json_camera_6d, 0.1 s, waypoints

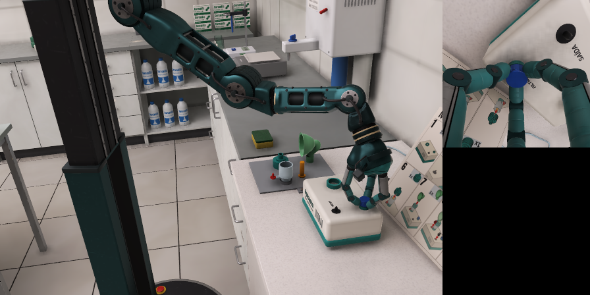R 344 124 954, 7 88 47, -46 -39 80, 17, tips 0 -16 151, 15 9 152, -15 9 152. Base. Camera 682, -7 -89 -46
{"arm": {"position": [0.344, 0.124, 0.954], "rotation": [-0.886, 0.274, -0.375, -0.459, -0.388, 0.799], "gripper": 0.017, "thumb": [0.000, -0.016, 0.151], "index": [0.015, 0.009, 0.152], "middle": [-0.015, 0.009, 0.152]}, "base": [0.000, 0.000, 0.000]}

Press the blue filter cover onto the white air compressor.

{"arm": {"position": [0.344, 0.130, 0.957], "rotation": [-0.886, 0.266, -0.379, -0.458, -0.380, 0.804], "gripper": 0.023, "thumb": [0.000, 0.012, 0.133], "index": [-0.021, -0.012, 0.122], "middle": [0.021, -0.012, 0.121]}, "base": [0.001, 0.000, 0.000]}
